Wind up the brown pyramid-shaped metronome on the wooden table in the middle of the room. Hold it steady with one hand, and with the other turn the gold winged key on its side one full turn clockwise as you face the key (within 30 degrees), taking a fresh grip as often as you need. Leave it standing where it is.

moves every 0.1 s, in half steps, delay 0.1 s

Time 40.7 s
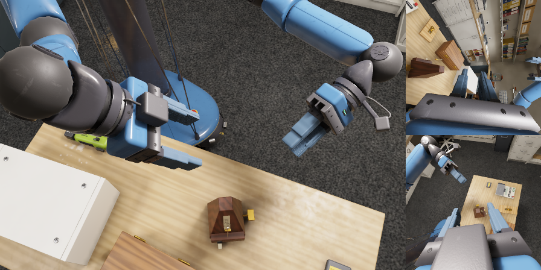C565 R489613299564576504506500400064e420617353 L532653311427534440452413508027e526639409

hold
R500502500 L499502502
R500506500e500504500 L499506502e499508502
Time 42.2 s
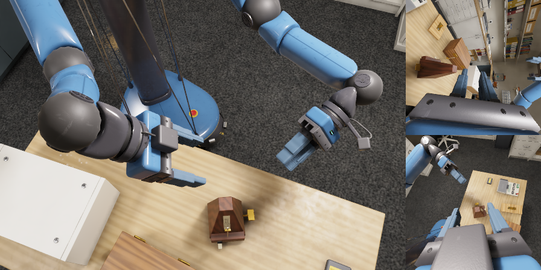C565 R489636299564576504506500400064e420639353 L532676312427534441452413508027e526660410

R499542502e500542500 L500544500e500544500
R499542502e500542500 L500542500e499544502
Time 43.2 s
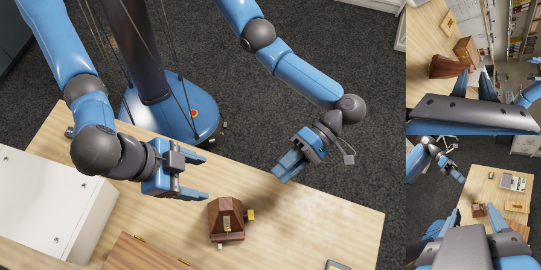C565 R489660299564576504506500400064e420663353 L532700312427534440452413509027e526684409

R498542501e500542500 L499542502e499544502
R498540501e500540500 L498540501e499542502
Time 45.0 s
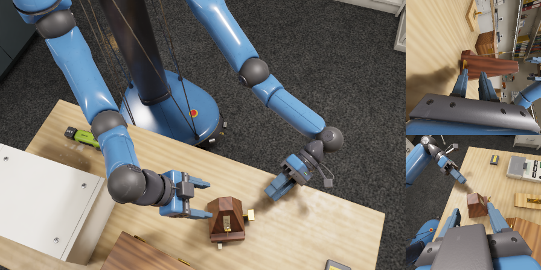C565 R489703299564576504506500400064e420706353 L532743311427534440452413509027e526727409

R499528502e501532498 L499530502e500540500
R499522502e501524498 L500524500e500528500
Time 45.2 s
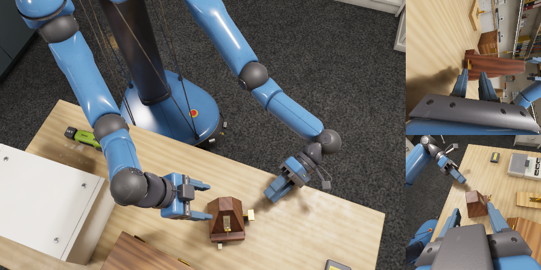C565 R489707299564576504506500400064e420710353 L532747311427534440452413509027e526732409

R500516500e500514500 L500514500e500518500
R500508500 L499508502
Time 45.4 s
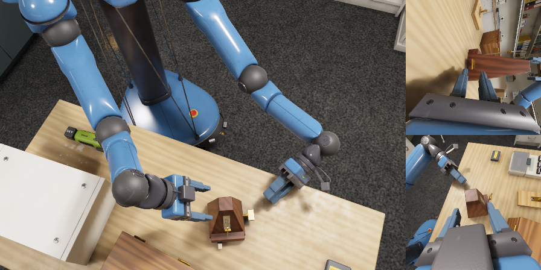C565 R489710299564576504506500400064e420713353 L532750311427534440452413508027e526735409

L499504502
hold
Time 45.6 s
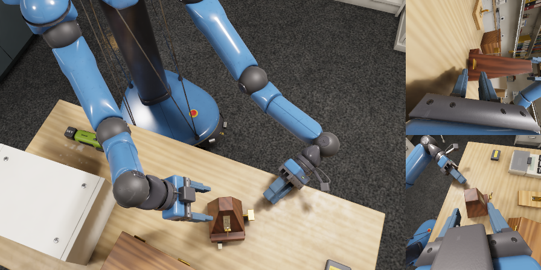C565 R489711299564576504506500400064e420714353 L532750311427534440452413509027e526736409

hold
R518508503 L483504487503500503500
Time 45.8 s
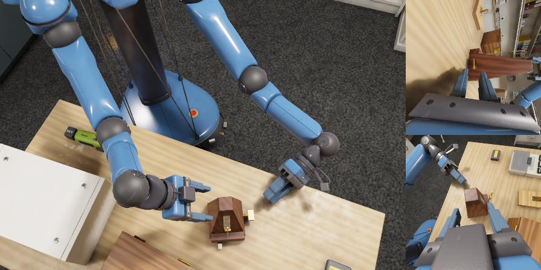C565 R489711299564576504506500400064e420714353 L532750312427534441452413509027e526736409

R536514505500498500500 L466510472507502506500
R542526505 L457514466509502506500
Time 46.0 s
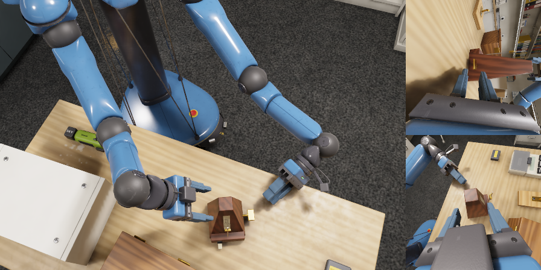C565 R490711299564576504506500400064e421714353 L531751311427534441453412508027e525736409

R538536504 L457516466507502506500
R532538502 L458518470
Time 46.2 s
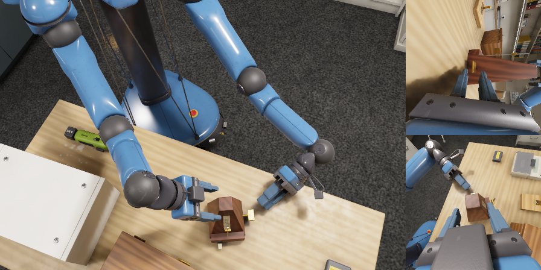C565 R495714300564576505507500400064e423713354 L526752307425534443455411505027e524733406

R527532501 L465514476502500501500
R520524501 L474512483
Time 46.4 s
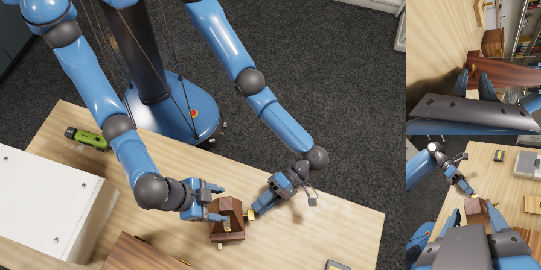C565 R499718300564576505507500400064e425715355 L522754303424534444457410504027e522731403

R514516502 L483508487
R508508502 L489502493
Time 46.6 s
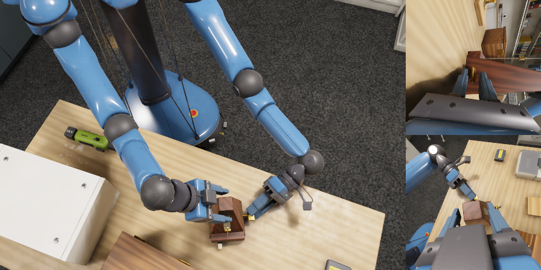C565 R501721300564576505507500400064e425715356 L519756301425534444457410504027e521730402

L497500497
L500500500
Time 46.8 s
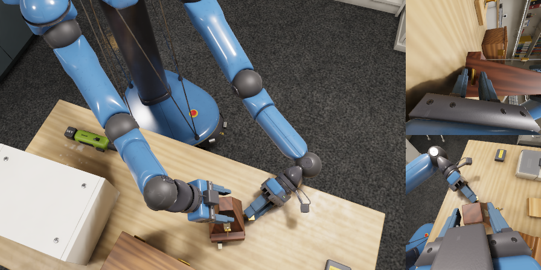C565 R502722300564576504507500400064e426715356 L517756300425534444457410504027e520730401

R498500501500500500466
hold
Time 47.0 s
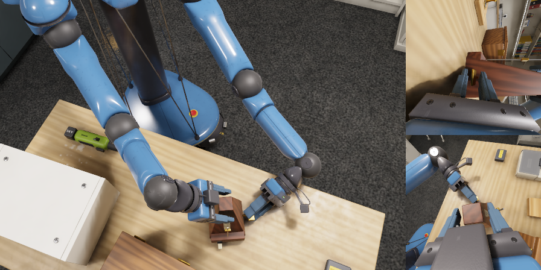C565 R502722300564576504507500400064e426715357 L517756300425534444456410504027e520729401

R500500500
hold
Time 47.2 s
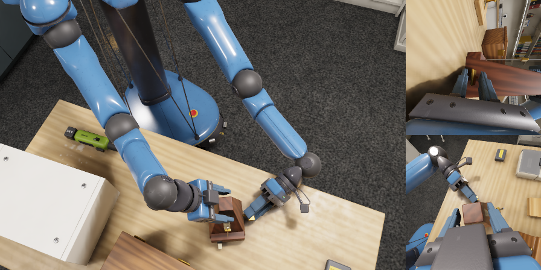C565 R502722300564576504507500400064e426716357 L517756300425534444456410504027e520730401

hold
hold
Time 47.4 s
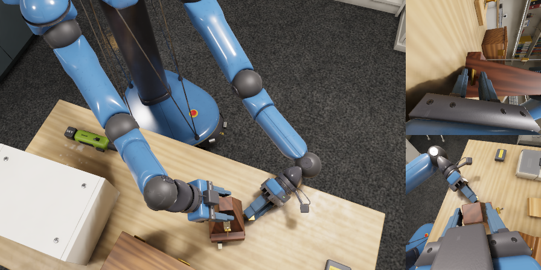C565 R502722300564576504507500400051e426715357 L517756300425534444456410504027e520730401

hold
R500504500
R500508500
hold
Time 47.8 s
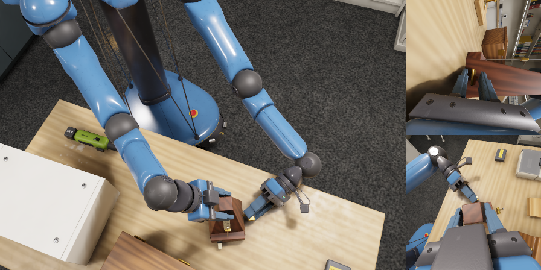C565 R502722300564576504507500400051e426715356 L517756300425534444456410504027e520730401

hold
L500500500497502497496
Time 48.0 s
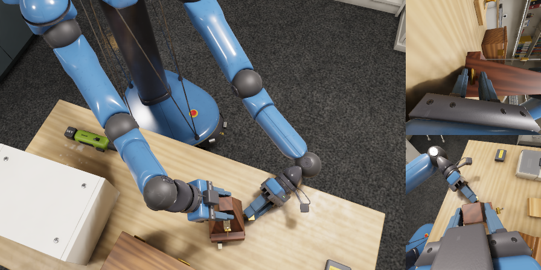C565 R502722300565576504507500400051e426716356 L517756300425534444456410504027e520730401

L500500500491504494500
L500500500481508487500
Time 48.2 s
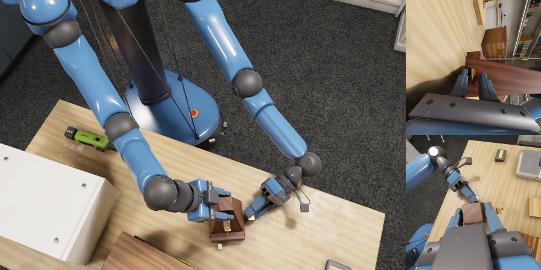C565 R502722300565576504507500400051e426716356 L517756300425534444455411506027e520730401

L501500498467516475500
L501500498447524459496
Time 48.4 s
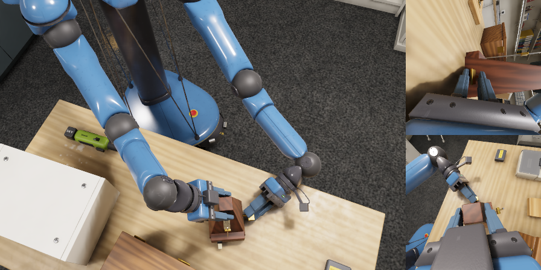C565 R502722300565576504507500400051e426716356 L517756300425534444450415516023e520730401

L500500500429532448500
L500500500422536444496
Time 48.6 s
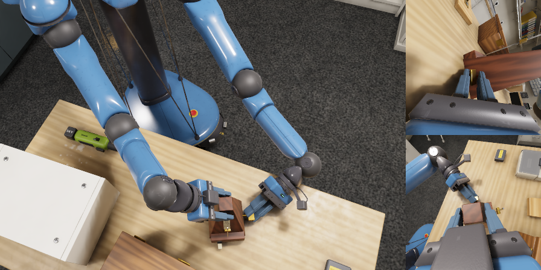C565 R502722300565576504507500400051e426716356 L517756300425534443439431539021e520730401

L500500500420536441500
L498500499421536439496
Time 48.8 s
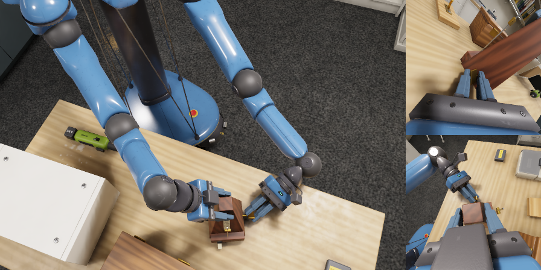C565 R502722300565576504506500400051e426716356 L518756300425534444434460564019e520729401

L498500499421538439500
L494498498421538439496
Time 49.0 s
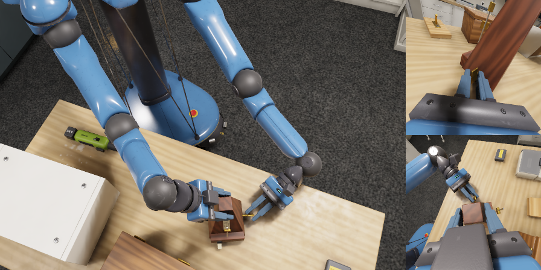C565 R502722300564576505507500400051e426716356 L518756300425534443439497579017e520730401

L492498500419538441500
L492500500420538441496
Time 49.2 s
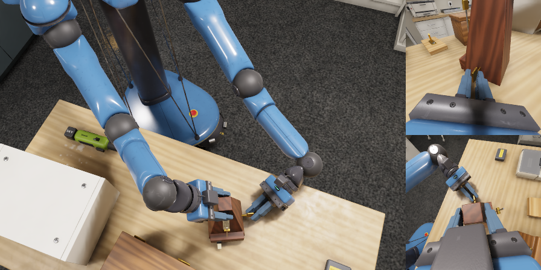C565 R502722300564577505508500400051e426716356 L518756300425534443454534582015e521729401

L494502500421538439500
L496504501421536440497
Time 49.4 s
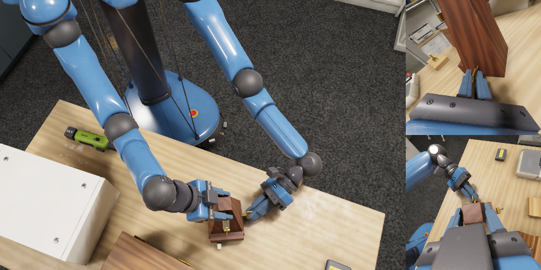C565 R501722300564576505507500400051e426715356 L518756300425534444476565572012e521729401

L498504499420536441500
L498502499420536441497
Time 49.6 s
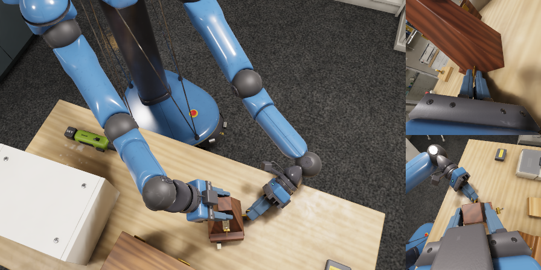C565 R501722300564576505507500400051e426715356 L517756300425534444502586550009e520730401

R504508501 L499502498424536443500
L498502499442528455500
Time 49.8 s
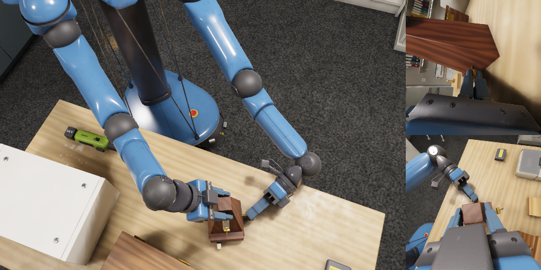C565 R501722300564576504507500400051e426716356 L517756300425534443526594521010e520730401

L500502500461518469518
L500504500480510482500
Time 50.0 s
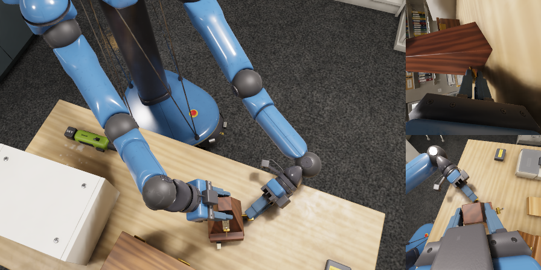C565 R501722300564576504506500400051e426716356 L517756300425533443540592500012e520730401

hold
hold
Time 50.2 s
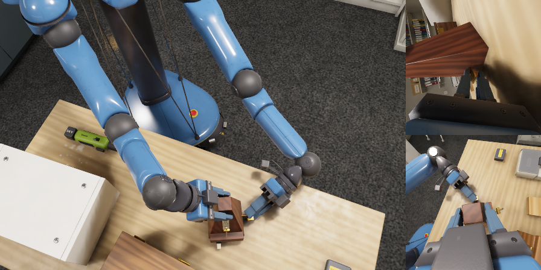C565 R501722300564576504506500400051e426716356 L517756300425533443544590494025e520730402

hold
hold
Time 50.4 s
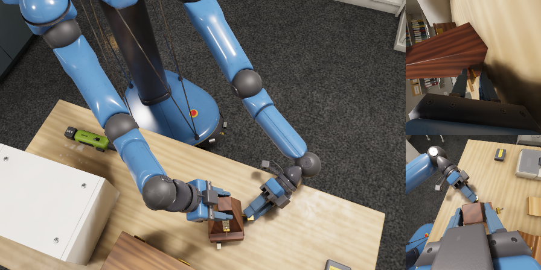C565 R501722300564576504506500400051e426716356 L517756300425534444545589494029e520730401

L521490516512496507500
L536480528528488520500
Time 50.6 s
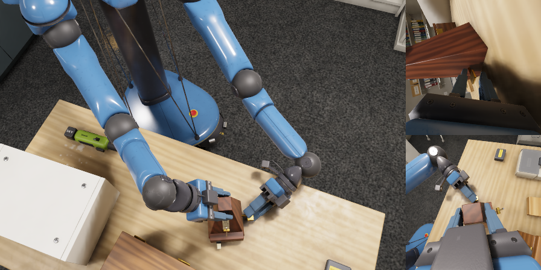C565 R501722300565576504506500400051e426716356 L517756301425534444544590495029e520730401

L527486522552478539500
L509498506570468554500
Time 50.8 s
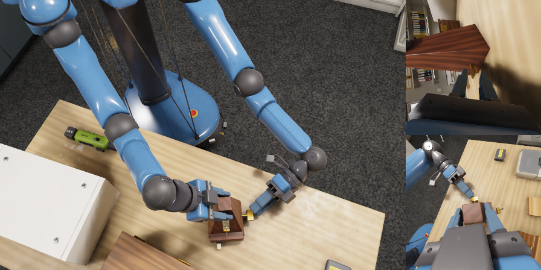C565 R501722300565576504506500400051e426716356 L522753304425534444535593510029e522731403

R504508501 L500500500580464559500
L500502500581464561500
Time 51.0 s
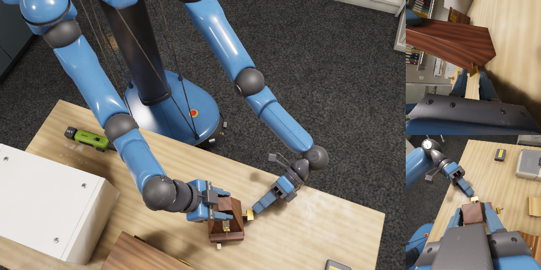C565 R502722300565576504507500400051e425716356 L522753304425534444511591540029e522731404

L501500498581464561500
L502500501583462562500
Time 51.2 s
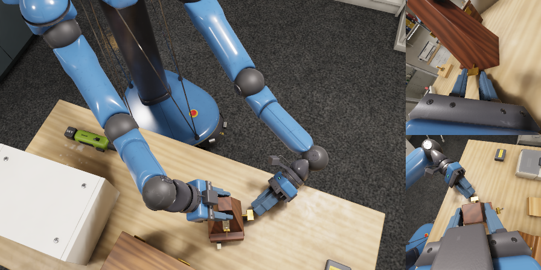C565 R502722300565576504507500400051e426716356 L522753304424534444485574566029e522731404

L500500500583462562500
L500502500581464559500
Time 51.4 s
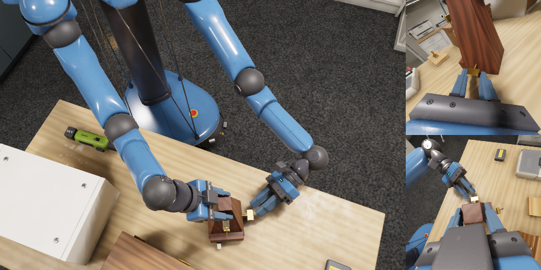C565 R502722300565576504507500400051e426716356 L522753304425534444460544581029e522731404

L501500498581464559500
L502500501581462561500
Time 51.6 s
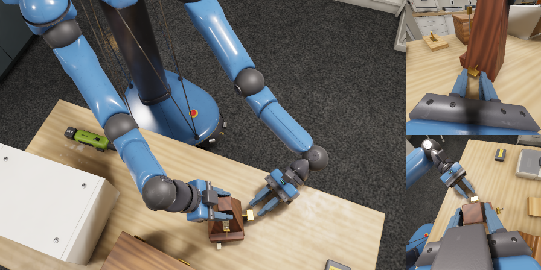C565 R502722300565576504507500400051e426716356 L522753304424534444443508582029e522731404

L502502501581462561500
L500502500583464562500
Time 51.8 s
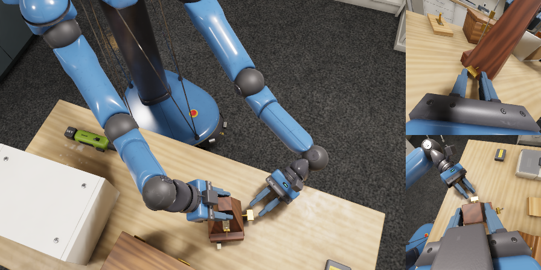C565 R502722300565576504507500400051e426716356 L522753304425534444435469569029e522731404

L501500498581464561500
L499502498578464558500
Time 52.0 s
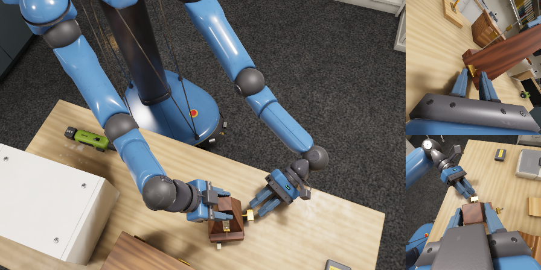C565 R502722300565576504507500400051e426716356 L522753304424534444438436545029e523731404

L485508488561472543500
L471514478538484527500
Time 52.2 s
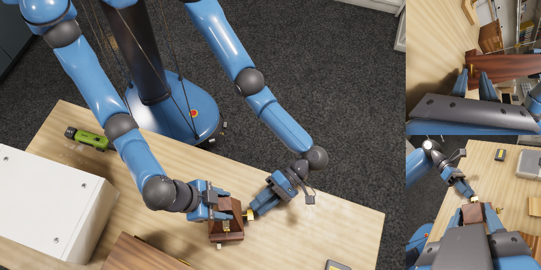C565 R502722300565576504507500400051e426716356 L522754304425534444449416517029e522731404

L474512481517492513500
L485508488505498503496
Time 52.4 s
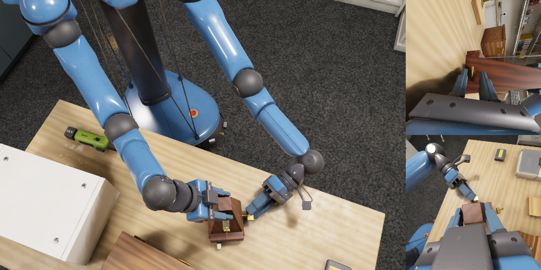C565 R502722300565576504507500400051e425716356 L518755301424534444456410505029e521730402

L495504495498500499500
L501500498491502494500
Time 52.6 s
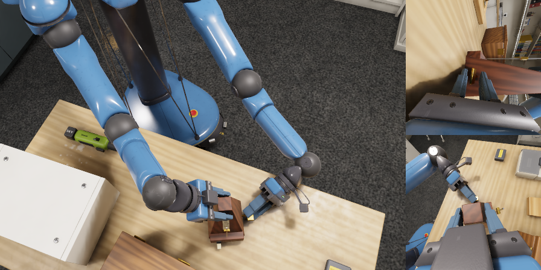C565 R502722300565576504507500400051e426716356 L517756300424534444456410504029e520730401

L502500501479508484500
L500500500467516475500
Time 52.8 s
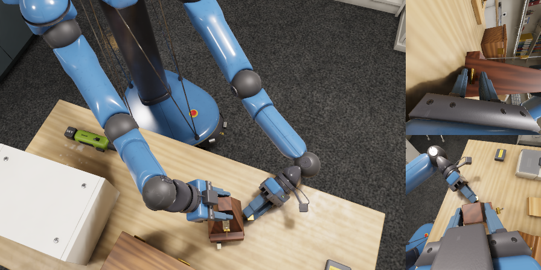C565 R502722300565576504507500400051e426716356 L517756300425534444453412509025e520730401

L500502500448524461496
L502500499430532450500
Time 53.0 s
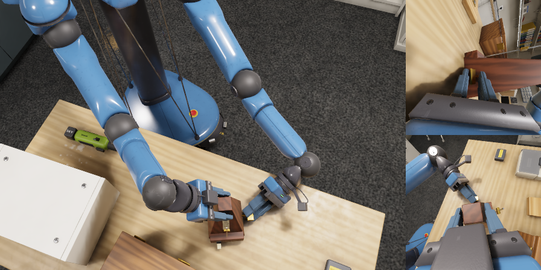C565 R502722300565576504507500400051e426716356 L517756300425535444445421525021e520730401

L501498498422536444496
L500498500420536441500
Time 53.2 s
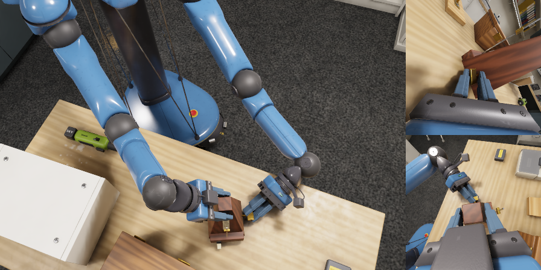C565 R502722300565576504506500400051e426716356 L517756300425534444436444552020e520730401

L498498499420536441496
R504508501 L498498499422536442500
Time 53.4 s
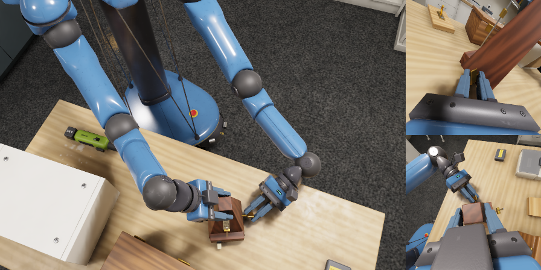C565 R502722300564576504507500400051e426716356 L517756300425534444435477573018e520730401

L494496500422536442496
L492496500420538441500
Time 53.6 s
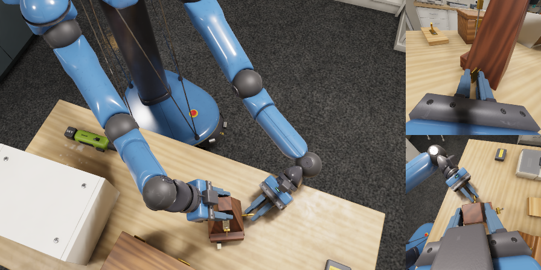C565 R501722300564577505507500400051e426716356 L518756300425534443444513582016e520730401

L492500500420538441496
L494502500420538441500
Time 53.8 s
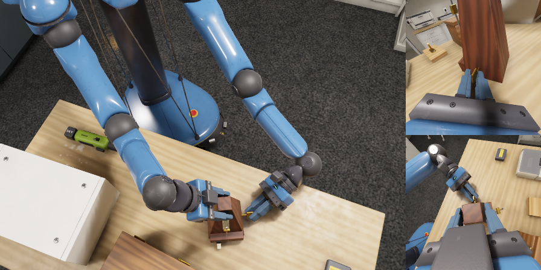C565 R501722300564577505507500400051e426716356 L518756300425534444463548579013e520730401

L496504501422536442497
L496504499422536442500
